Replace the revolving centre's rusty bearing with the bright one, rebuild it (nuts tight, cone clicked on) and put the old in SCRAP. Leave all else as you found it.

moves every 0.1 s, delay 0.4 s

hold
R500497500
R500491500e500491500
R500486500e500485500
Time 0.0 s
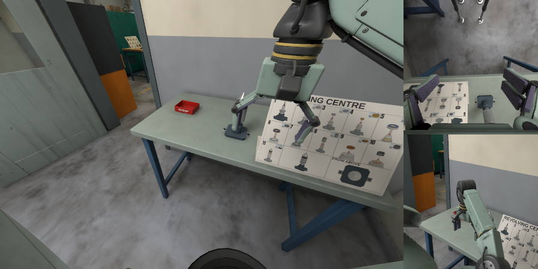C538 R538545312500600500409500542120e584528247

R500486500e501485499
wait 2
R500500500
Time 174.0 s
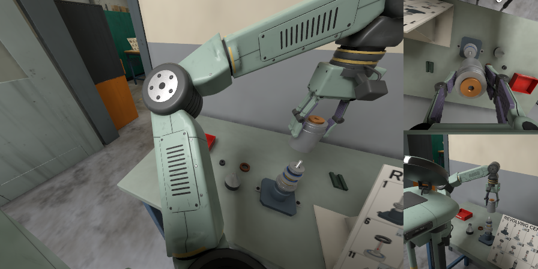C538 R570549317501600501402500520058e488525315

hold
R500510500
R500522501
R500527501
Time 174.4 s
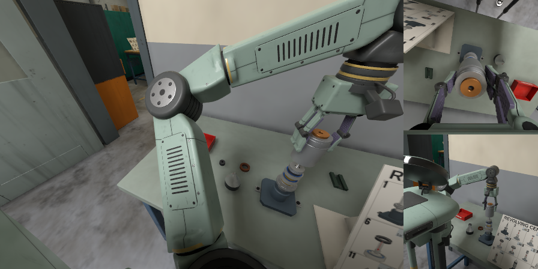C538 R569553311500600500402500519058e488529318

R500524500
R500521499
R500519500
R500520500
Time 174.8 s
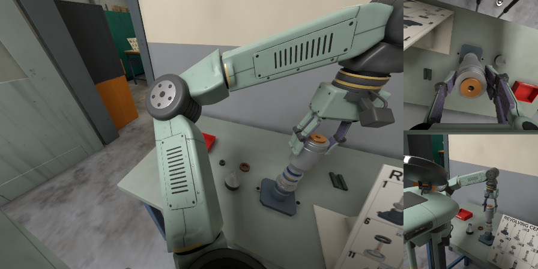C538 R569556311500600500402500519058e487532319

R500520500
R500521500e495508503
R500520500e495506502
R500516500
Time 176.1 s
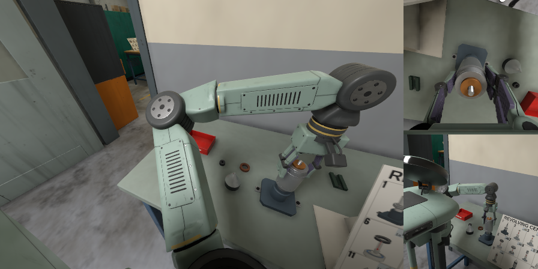C538 R570580311500600500402500519058e483541323

hold
hold
R500484500500493500500
R500468500500487500500
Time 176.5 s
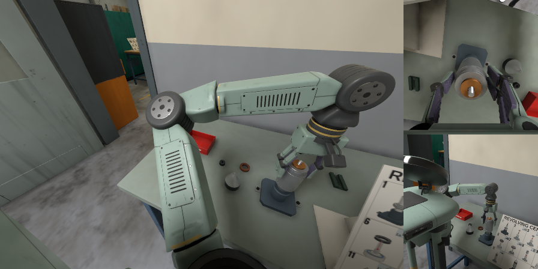C538 R569581311500600500402500519068e483542323

R500456499500483500500
R499456500500483500500
R494464505500483500500
R486475511500484500500e491491491
R474488521500484500500e480502493
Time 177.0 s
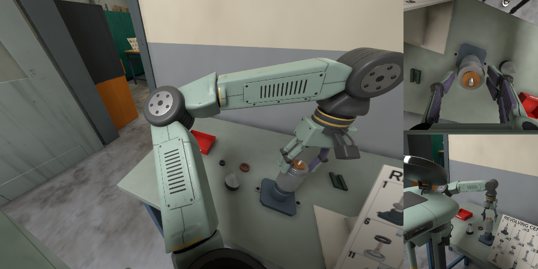C538 R569572311500600500400500507068e483538322

R465496529500483500500
R459503534500483500500
R459507534500484500500
R459512534500483501500
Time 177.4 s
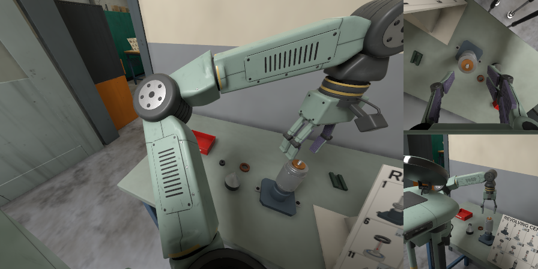C538 R566559314500600500401500483068e482530317

R459517534500483501500
R463523531500484500500e472513489
R465529529500483500500
R468535526501483501500
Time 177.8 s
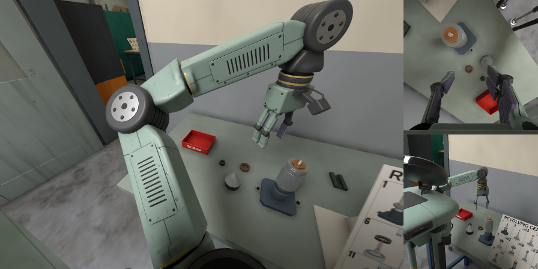C538 R549560328501600500408500460068e469534313

R473541522501483501500
R479545517501484500500
R484549513500484500500
R489551509500484500500
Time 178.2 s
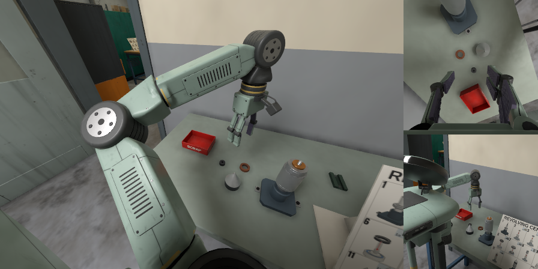C538 R534571341501600499421500439068e457541309

R494551506500485500500
R497545503501490500500
R499534501
R500518500
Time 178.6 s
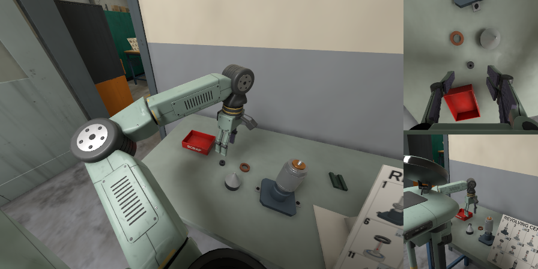C538 R526590348500600499437500422068e449550306

R500507500500500500500
hold
hold
R500510500500500500473
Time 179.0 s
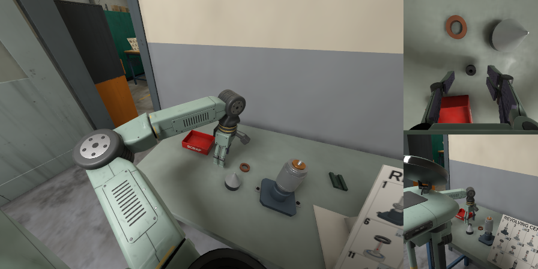C538 R524607349500600500447500415068e446557306

R500518499
R500516499
R500506500
hold
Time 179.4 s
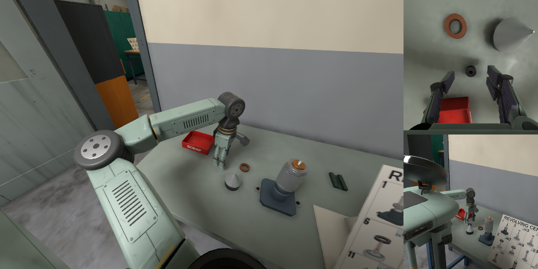C538 R524608349500600500447500415068e445558306

hold
hold
hold
R500500500500500500472
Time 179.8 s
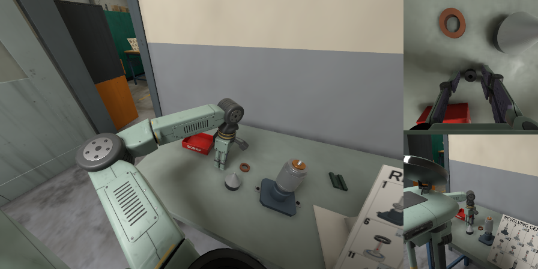C538 R524613348500600500447500415045e445560306

hold
hold
hold
hold
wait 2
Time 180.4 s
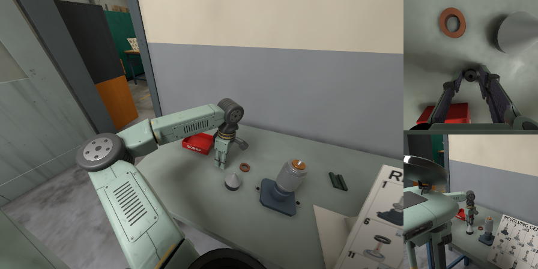C538 R524613349500600500447500415036e445560306

hold
hold
hold
R500491500500496500500
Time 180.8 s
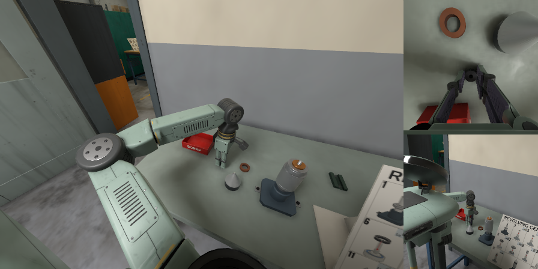C538 R524613349500600500447500415025e445560306

R500476500500488500500
R501461499500483500500
R503450497500481500500
R506444495500481500500
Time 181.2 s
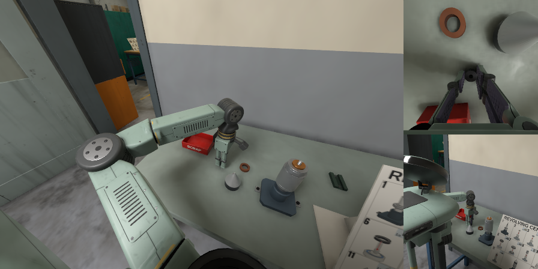C538 R524613349500600500447500415024e445560306

R510444492500481500500
R515447488500481500500
R521449483499481500500
R526455479499481500500e522475502
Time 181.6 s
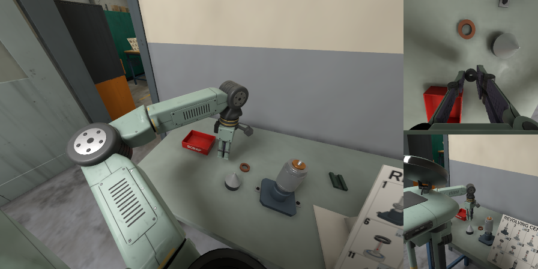C538 R525596348501600500469500405024e446552305

R530460475500481500500e523480505
R535467471500481500500e525485510
R539473468500481500500e528488514
R541481466499481500500e532496520
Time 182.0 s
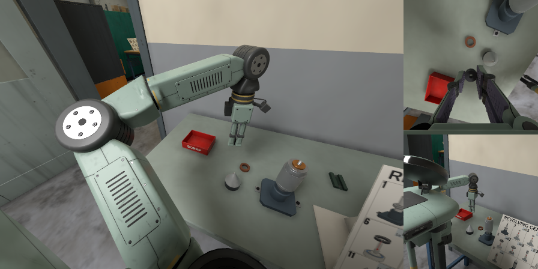C538 R531576343501600500493500400024e453537303

R543486464499480500500e535496519
R543492464499480500500e537499520
R542497465500481500500e539500520
R536505470500481499500e532501515
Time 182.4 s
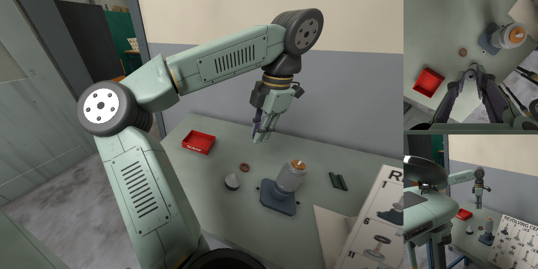C538 R547561330500600501524501403024e463530306

R523513480500481499500e519505511
R512514489499484499500e509507508
Re503505505
R501502500
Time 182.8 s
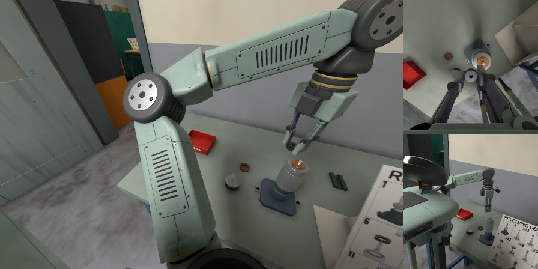C538 R563558317499600500547501412024e479529314

hold
hold
R500505501
R500510501
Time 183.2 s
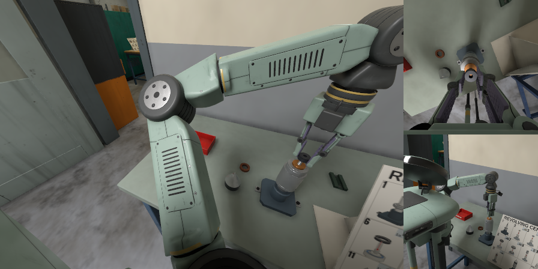C538 R569562311500600500564500423024e484531318

R500512501
R500510500
R500506500
hold
hold
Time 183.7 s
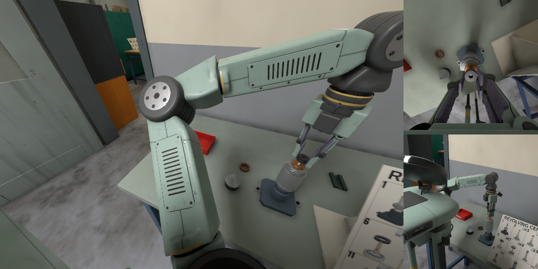C538 R569564311500600500564500423024e484532318

R500503500500521500500
R500503500500542500500
R500502500500552500500
R500502500500553500500e509518511
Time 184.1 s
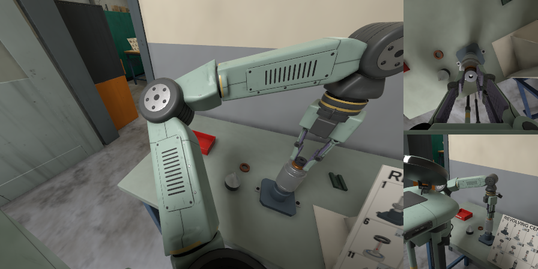C538 R569566311501600500564500423024e483533319

R500502500500552500500e503506503
R500502500500554500500e500502501
R500502500500555500500e500501501
R500502500501554500500e499499499
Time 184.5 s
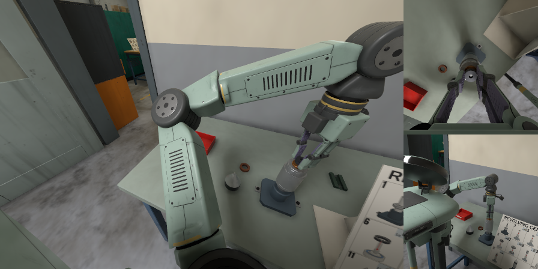C538 R569566311501600500513500401024e487540324

R500502500501552500500e501503501
R500502500500554500500e501504502
R500502500500555500500e501501501
R500502500500553500500e498498499
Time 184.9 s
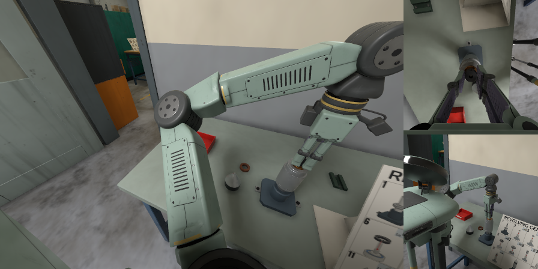C538 R569566311500600500441500419024e488541325

R500502500500553500500e500500500
R500501500500553500500e500501500
R500501500500553500500e499499499
R500501500500554500500e498497498
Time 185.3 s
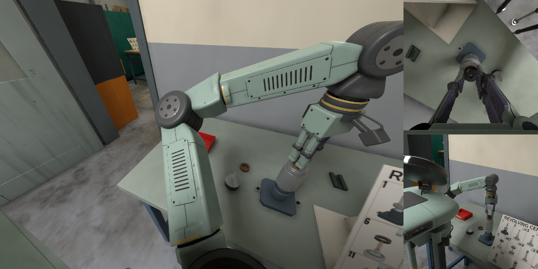C538 R570566311500600500402500482024e488542325

R500501500500554500500e501502502
R500501500500554500500e501503502
R500501500500553500500e504509505
R500501500500549500500
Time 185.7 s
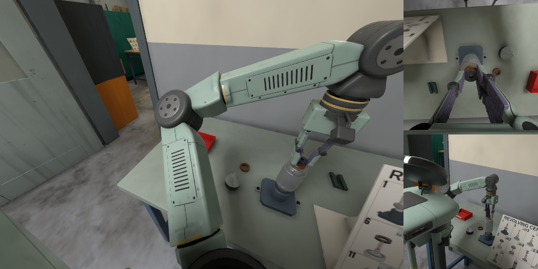C538 R569566311500600500415500553024e488541325

R500501500500532500500
R500501500500512500500
hold
hold
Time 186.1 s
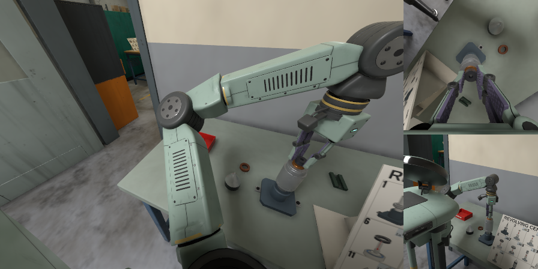C538 R569566311500600500476500597024e489542326

R500501500500500500510
R500501500500496500509
R500501500500476500500
R500500500500455500500e485475486
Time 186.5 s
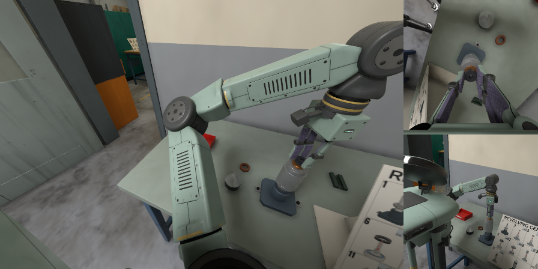C538 R569566311500600500495500600024e491546328

R500499500500444500500
R500499500500442500500
R500500500500442499500e488477483
R500500500500441499500e494490492
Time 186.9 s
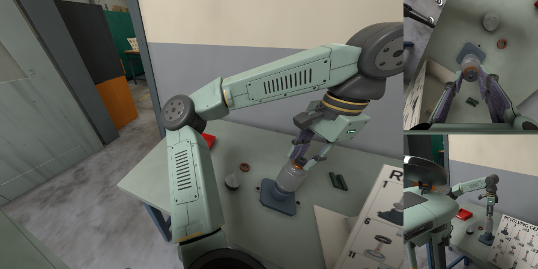C538 R569566311500600500482500598033e490545327

R500500500500441500500e498497497
R500500500500444500500e499498498
R500500500500442500500e499499499
R499500500500443500500e500503502
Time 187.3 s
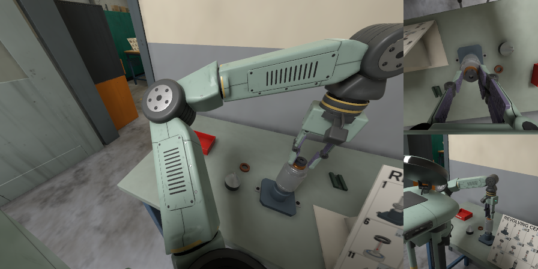C538 R569567311500600500411500545033e484534319

R500500501500442500500e500503502
R500500500500443500500e501503502
R500500500500442500500e500500500
R500500500500443500500e499498498
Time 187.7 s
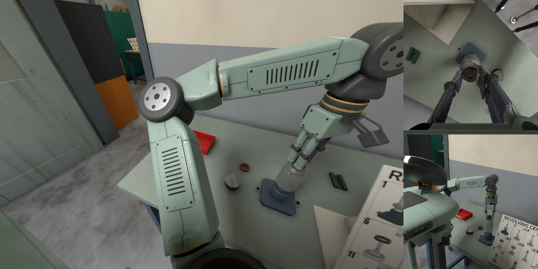C538 R569566311500600500406500465033e484532318

R500500500500441500500e499499499
R500500500500442500500e501502502
R500500500500443500500e501502502
R500500500500442500500e499498498
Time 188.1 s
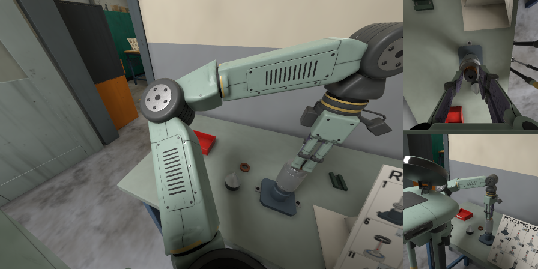C538 R569566311500600500452500412033e484533319

R500500500500442500500e500499499
R500500500500442500500e500500500
R500500500500441500500e501501501
R500500500500443500500e500499499
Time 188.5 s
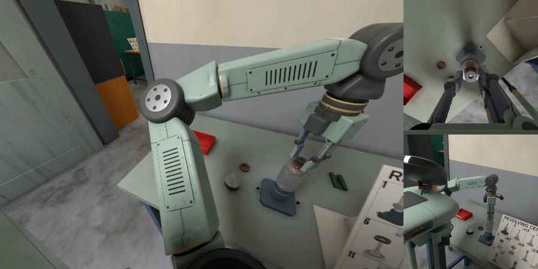C538 R569566311500600500543500410033e484533319

R500500500500442500500e501501501
R500500500500443500500e500500500
R500500500500442500500e500498499
R500500500500442500500e500498499
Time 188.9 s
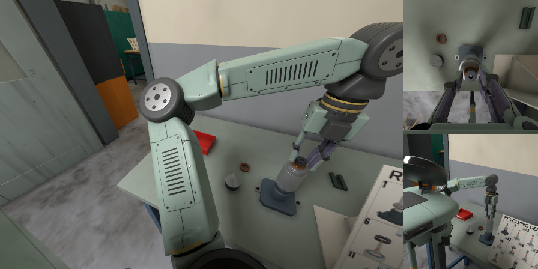C538 R569566311500600500596500471033e484533319

R500500500500443500500e497490492
R500500500500446500500
R500500500500465500500
hold
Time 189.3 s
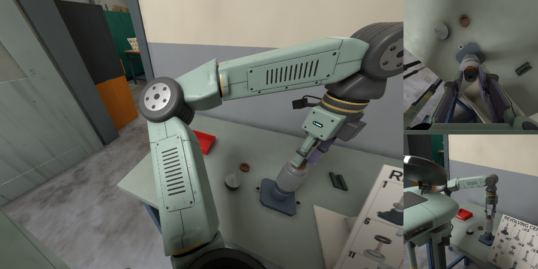C538 R569566311500600500591500541033e483532318

hold
R500500500
R500499499500500500480
hold
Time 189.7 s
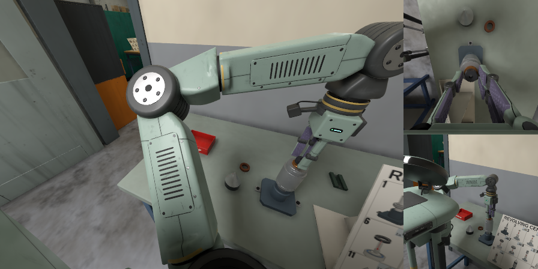C538 R569566311500600500541500591033e482526314

hold
R500500501500501500500
R500500500500505500500
R500500500500524500500e504516514
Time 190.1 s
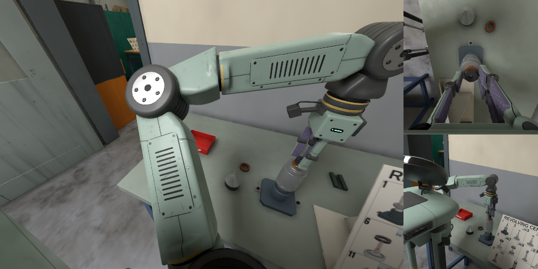C538 R569566311500600500541500591032e482526313

R500500500500544500500
R500500500500556500500
R500500500500558500500e514533523
R500500500500557500500e511524516
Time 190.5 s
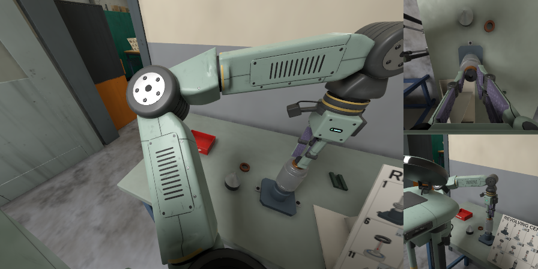C538 R569566311500600500546500589025e482526313

R500500500499558500500e507514509
R500500500500557500500e503506504
R500500500500558500500e500501501
R500500500500559500500e500500500
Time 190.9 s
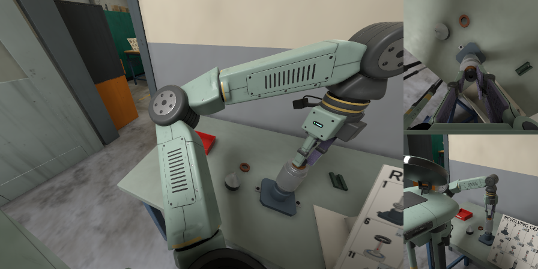C538 R569566311500600501595500530024e486537322

R500500500500558500500e497496497
R501500500500558500500e500499499
R501500500500558500500e501501501
R501500500500557500500e501501501
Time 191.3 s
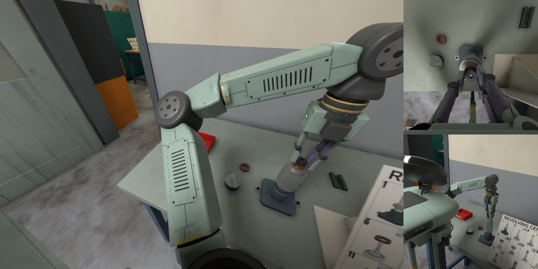C538 R569567311500600500587500451024e488542325

R500500500500558500500e500500500
R500500500500559500500e501502501
R500500500500558500500e500500500
R500500499500559500500e500498499
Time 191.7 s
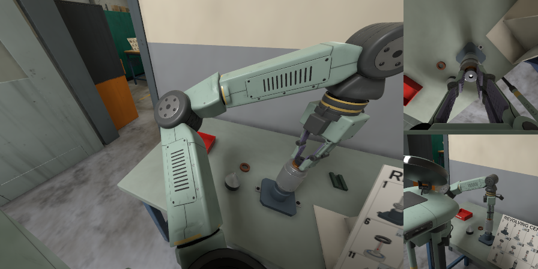C538 R569566311500600500523500403024e488542325

R500500499500559500500e499497498
R500500499500558500500e500499499
R500500499500558500500e501502501
R500500499500558500500e502503502
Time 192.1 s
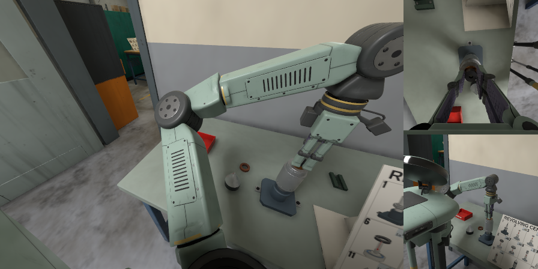C538 R569566311500600500453500412024e488542325

R500500500500558500500e500501501
R500500500500558500500e498496498
R500499500500557500500e498496498
R500499500500557500500e500500500
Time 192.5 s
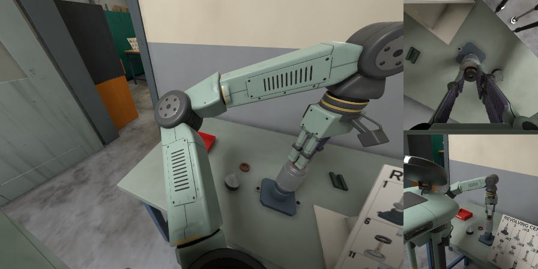C538 R569566311500600500401500486024e488541325

R500499500500557500500e502504502
R500499500500558500500e507513508
R500499500500555500500e505510506
R500499500500535500500e501502501
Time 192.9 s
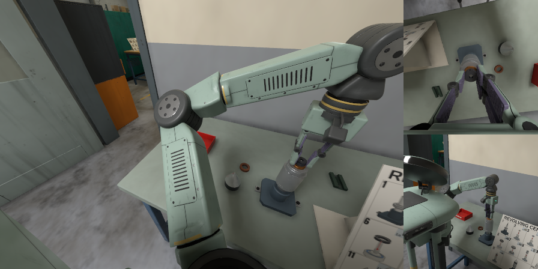C538 R569567311500600500417500556024e488541325

hold
R500499500500502500500
hold
R500499500500500500510
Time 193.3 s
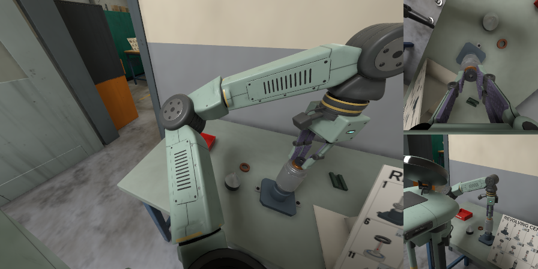C538 R569566311500600500490500599024e490544326

R500499500500500500509
R500499500500496500500
R500500500500477500500
R500500500500456500500e486476485
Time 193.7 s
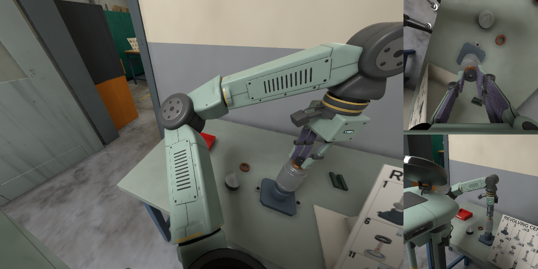C538 R569566311500600500495500600024e489544326

R500500500500444500500
R499500500500442500500e488476483
R500500500500443500500e493487490
R500500500500443499500e497497497
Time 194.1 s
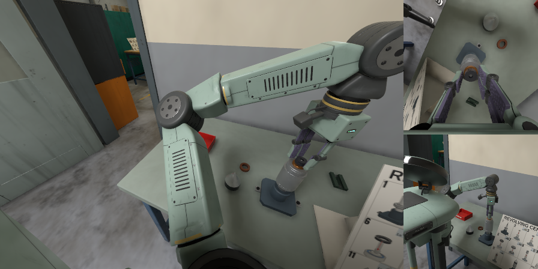C538 R569566311500600500482500598033e488542325

R500500500500443499500e499501500
R500500500500442500500e500502501
R500500500500442500500e500500500
R500500500500442500500e501502502
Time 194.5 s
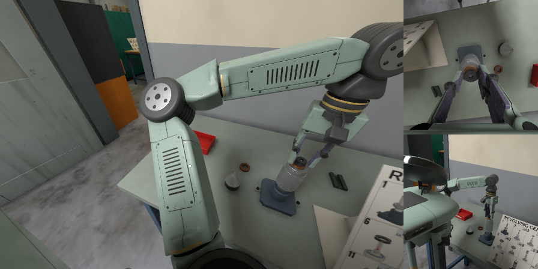C538 R569566311499600500416499555033e484532319

R500500500500441500500e499500500
R500500500500443500500e500501501
R500500500500443500500e500500500
R500500500500442500500e500501501
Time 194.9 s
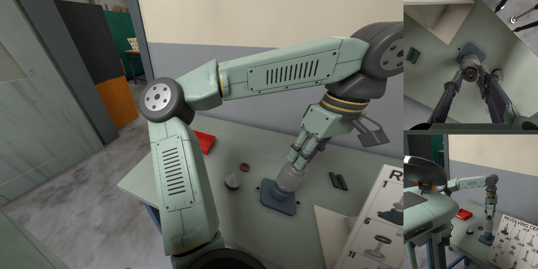C538 R569566311500600500406500465033e484532319

R500500500500441500500e499500499
R500500500500443500500e500502501
R500500500500442500500e499500500
R500500500500442500500e499498499
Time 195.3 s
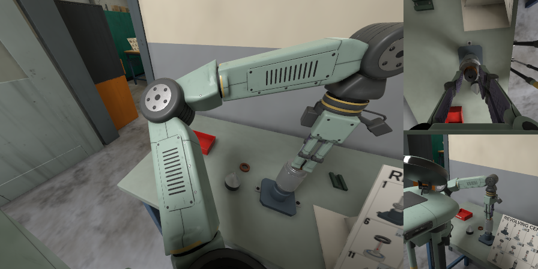C538 R569566311500600500462500408033e484533319

R500500500500441500500e499498499
R500500500500442500500e501502501
R500500500500442500500e501502501
R500500500500441500500e499499499
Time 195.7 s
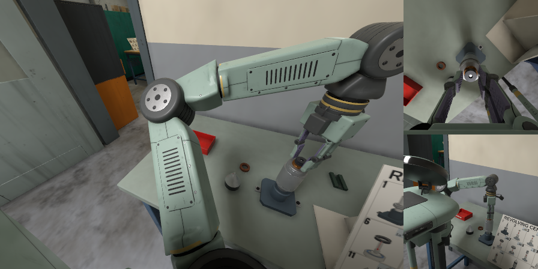C538 R569566311500600500542500409033e484533319

R500499500500441500500e500499500
R500500500500442500500e500500500
R500501500500442500500e500501500
R500500500500442500500e498494495
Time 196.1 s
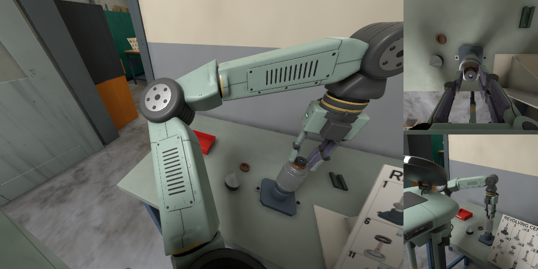C538 R569566311500600500595500470033e484533319

R500500500500443500500e497491494
R500500500500445500500e495485489
R500500500500466500500
R500500500500485500500
